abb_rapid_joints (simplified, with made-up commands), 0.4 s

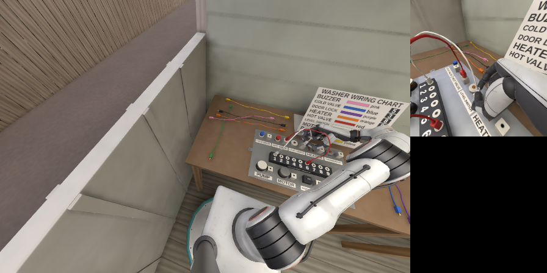R joints 38 65 54 8 112 -115, 615 -216 48, -39 48 -79, 75 66 3, 0, tips 24 52 154, 26 81 157, 9 64 89, -14 61 79, -31 59 72. Torso joints 537. Base. Head 22 56. Camera 7 181 751, 51 21 -83, 37 -93 0
MoveAbsJ [37.7,65.0,53.9,8.0,111.8,-114.6], v10, fine, tool0;
g_MoveTo 0.0;
Set_thumb [24.3,51.6,154.1];
Set_index [25.9,80.9,157.2];
Set_middle [9.4,64.1,89.0];
Set_ring [-14.1,60.9,79.5];
Set_little [-31.1,59.3,72.0];
Set_torso [537.1];
Set_base [0.0,0.0,0.0];
Set_head [21.8,56.4];

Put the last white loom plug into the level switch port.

MoveAbsJ [37.9,66.1,53.7,8.3,110.9,-114.9], v30, fine, tool0;
g_MoveTo 0.1;
Set_thumb [28.1,78.6,139.2];
Set_index [31.6,53.9,139.2];
Set_middle [9.4,64.1,89.1];
Set_ring [-14.2,60.9,79.4];
Set_little [-30.4,59.3,72.1];
Set_base [0.0,-0.1,0.0];
